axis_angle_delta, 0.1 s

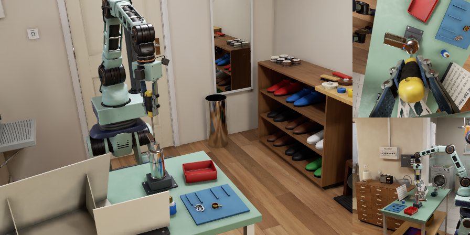R 536 47 331, 0 -1 -100, 85 52 0, 28. Base. Camera 1865 -289 838, -88 29 -37, 34 94 -8

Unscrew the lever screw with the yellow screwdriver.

position: 0.1 0.1 0.1; rotation: 0.00 0.00 -1.00 27.5; gripper: 1.9
base: 0.0 0.0 0.0
